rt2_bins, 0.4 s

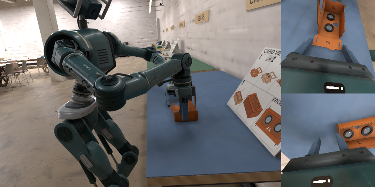R 483 -202 51, 2 -3 -100, -13 99 -3, 51. L 470 18 15, 10 -82 -57, -99 -12 0, 97. Base. Camera 460 -893 357, -19 94 -29, 98 17 -9

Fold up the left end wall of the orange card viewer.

0 128 128 128 128 128 128 138 129 123 133 128 128 129 44 128 128 128
